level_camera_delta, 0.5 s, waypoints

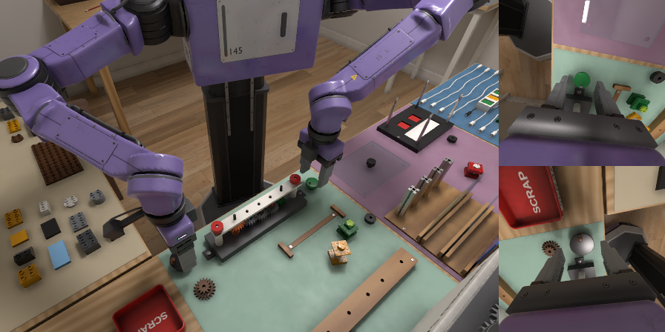R -141 546 311, 0 100 0, -61 0 79, 68. L 160 553 523, 0 100 0, 61 0 -79, 50. Base. Camera 1404, 0 71 71, 100 0 0

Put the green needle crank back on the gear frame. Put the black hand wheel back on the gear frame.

R502534500 L501526500 B500500500
